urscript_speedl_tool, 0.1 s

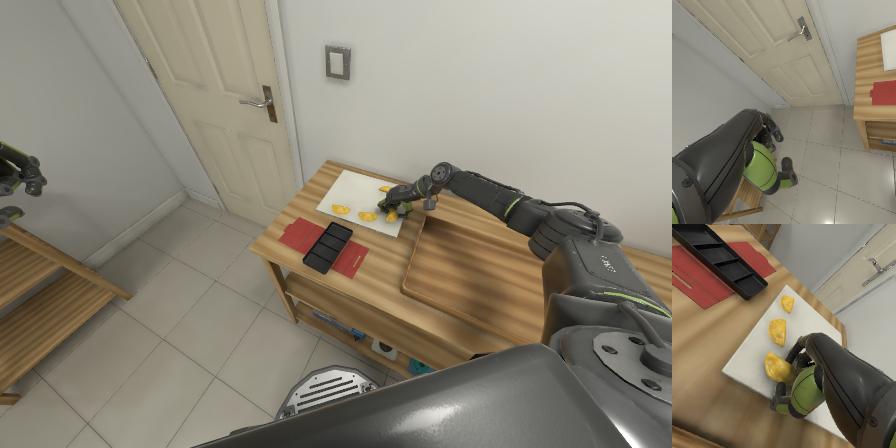R 198 578 522, 0 100 1, -91 -1 42, 17, tips 17 25 106, 17 69 107, 6 44 68, -10 40 60, -21 40 54. L -412 218 212, -1 100 0, 24 1 -97, 15, tips 17 -26 107, 18 -68 108, 6 -43 74, -10 -40 66, -22 -39 60. Base. Head -14 50. Camera 594, 0 77 64, 100 0 0

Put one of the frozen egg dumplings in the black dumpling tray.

speedl(in_tool([-0.001, 0.002, -0.109, 0.01, 0.01, 0.09]), a=5) # right
rq_move(251) # right
set_thumb([0.000, 0.000, 0.000]) # right
set_index([0.000, 0.000, 0.000]) # right
set_middle([0.000, 0.000, 0.000]) # right
set_ring([0.000, 0.000, 0.000]) # right
set_little([0.000, 0.000, 0.000]) # right
speedl(in_tool([0.000, 0.000, 0.000, 0.00, 0.00, 0.00]), a=5) # left
rq_move(216) # left
set_thumb([0.000, 0.000, 0.000]) # left
set_index([0.000, 0.000, 0.000]) # left
set_middle([0.000, 0.000, 0.000]) # left
set_ring([0.000, 0.000, 0.000]) # left
set_little([0.000, 0.000, 0.000]) # left
set_base([0.000, 0.000, 0.00])
set_head([0.00, 0.00])
